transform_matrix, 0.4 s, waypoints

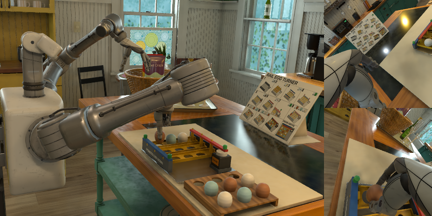R 519 23 96, 0 0 -100, 49 87 -1, 24, tips 14 22 134, 16 75 136, 7 49 68, -11 47 60. L 543 360 296, 0 0 -100, -94 34 0, 104, tips 9 10 133, 25 -112 135, 6 -113 135, -11 -113 131. Base. Camera -71 -1136 561, 44 86 -27, 89 -44 4
right matrix: -0.869 0.495 -0.005 0.519 0.495 0.869 -0.005 0.023 0.002 -0.006 -1.000 0.096; gripper: 0.024; thumb: 0.014 0.022 0.134; index: 0.016 0.075 0.136; middle: 0.007 0.049 0.068; ring: -0.011 0.047 0.060
left matrix: -0.338 -0.941 -0.001 0.543 -0.941 0.338 -0.003 0.360 0.003 -0.001 -1.000 0.296; gripper: 0.104; thumb: 0.009 0.010 0.133; index: 0.025 -0.112 0.135; middle: 0.006 -0.113 0.135; ring: -0.011 -0.113 0.131
base: 0.000 0.000 0.000

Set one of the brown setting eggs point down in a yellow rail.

right matrix: -0.869 0.494 -0.003 0.519 0.494 0.869 -0.002 0.024 0.001 -0.003 -1.000 0.092; gripper: 0.009; thumb: 0.014 0.037 0.131; index: 0.018 0.061 0.131; ring: -0.011 0.046 0.060
left matrix: -0.338 -0.941 -0.001 0.543 -0.941 0.338 -0.003 0.360 0.003 0.000 -1.000 0.295
